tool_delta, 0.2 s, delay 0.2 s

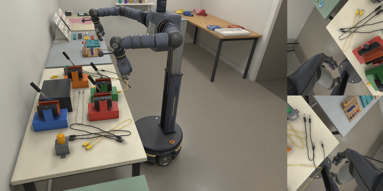R -355 579 1898, 44 74 -51, -13 62 78, 28, tips 15 25 124, 24 68 125, 6 68 126, -10 40 66, -21 39 60. L -106 580 1199, 0 74 67, -39 -62 68, 30, tips 15 -24 124, 23 -69 125, 6 -69 125, -10 -40 66, -21 -39 60. Base. Camera 1711, 2 52 85, 100 -4 0

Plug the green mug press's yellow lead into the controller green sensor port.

R500500500500500500501t500500500i500500500m500500500r500500500l500500500 L500500500500500500499t500500500i500500500m500500500r500500500l500500500 B500500353
